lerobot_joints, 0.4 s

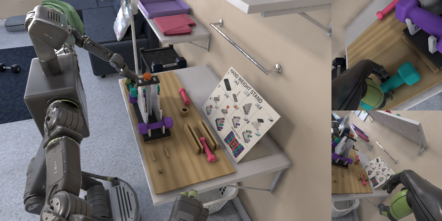R joints 132 93 -103 49 137 -106 -75, 324 -603 360, 30 36 -88, 55 69 47, 33, tips 15 23 124, 24 71 126, 6 71 126, -10 40 66, -21 39 60. L joints 28 90 -58 119 53 -43 46, 354 395 36, -18 0 -98, -98 0 18, 20, tips 15 -31 123, 23 -65 125, 6 -65 124, -10 -40 62, -21 -40 55. Torso joints 453. Base. Camera 194 -867 953, 22 72 -66, 96 -30 -1
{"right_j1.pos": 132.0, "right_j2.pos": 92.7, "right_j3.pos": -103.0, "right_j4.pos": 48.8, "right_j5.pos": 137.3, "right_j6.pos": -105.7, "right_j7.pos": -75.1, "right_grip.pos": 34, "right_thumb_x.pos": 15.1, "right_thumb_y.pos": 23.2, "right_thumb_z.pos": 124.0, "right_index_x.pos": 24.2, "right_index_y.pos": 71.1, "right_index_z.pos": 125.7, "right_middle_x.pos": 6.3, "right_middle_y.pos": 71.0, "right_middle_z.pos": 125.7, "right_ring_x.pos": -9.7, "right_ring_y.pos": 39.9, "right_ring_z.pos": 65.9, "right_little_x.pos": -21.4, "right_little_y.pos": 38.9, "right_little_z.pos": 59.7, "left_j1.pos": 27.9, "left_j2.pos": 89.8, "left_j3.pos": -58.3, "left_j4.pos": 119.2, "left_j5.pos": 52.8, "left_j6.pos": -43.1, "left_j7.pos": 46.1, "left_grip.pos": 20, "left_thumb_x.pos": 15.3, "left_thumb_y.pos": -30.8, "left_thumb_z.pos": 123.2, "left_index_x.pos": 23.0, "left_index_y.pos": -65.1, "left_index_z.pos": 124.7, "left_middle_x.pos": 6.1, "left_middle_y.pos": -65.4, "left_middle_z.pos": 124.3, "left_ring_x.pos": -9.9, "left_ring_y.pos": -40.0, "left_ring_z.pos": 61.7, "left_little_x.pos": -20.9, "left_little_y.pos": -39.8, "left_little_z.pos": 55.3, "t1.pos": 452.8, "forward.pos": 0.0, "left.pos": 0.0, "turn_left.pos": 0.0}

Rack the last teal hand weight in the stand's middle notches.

{"right_j1.pos": 132.0, "right_j2.pos": 92.8, "right_j3.pos": -103.0, "right_j4.pos": 48.8, "right_j5.pos": 137.3, "right_j6.pos": -105.7, "right_j7.pos": -75.1, "right_grip.pos": 34, "right_thumb_x.pos": 14.3, "right_thumb_y.pos": 22.8, "right_thumb_z.pos": 123.5, "right_index_x.pos": 24.2, "right_index_y.pos": 71.8, "right_index_z.pos": 125.8, "right_middle_x.pos": 6.3, "right_middle_y.pos": 70.9, "right_middle_z.pos": 125.7, "right_ring_x.pos": -9.7, "right_ring_y.pos": 39.8, "right_ring_z.pos": 65.9, "right_little_x.pos": -21.0, "right_little_y.pos": 39.0, "right_little_z.pos": 59.1, "left_j1.pos": 28.0, "left_j2.pos": 89.8, "left_j3.pos": -58.1, "left_j4.pos": 119.2, "left_j5.pos": 53.0, "left_j6.pos": -43.2, "left_j7.pos": 46.1, "left_grip.pos": 5, "left_thumb_x.pos": 20.3, "left_thumb_y.pos": -69.3, "left_thumb_z.pos": 104.2, "left_index_x.pos": 20.6, "left_index_y.pos": -44.0, "left_index_z.pos": 116.8, "left_middle_x.pos": 4.9, "left_middle_y.pos": -45.4, "left_middle_z.pos": 115.3, "left_ring_x.pos": -9.9, "left_ring_y.pos": -40.0, "left_ring_z.pos": 58.7, "left_little_x.pos": -21.1, "left_little_y.pos": -40.3, "left_little_z.pos": 52.2, "t1.pos": 452.9, "forward.pos": -0.1, "left.pos": 0.2, "turn_left.pos": 0.0}
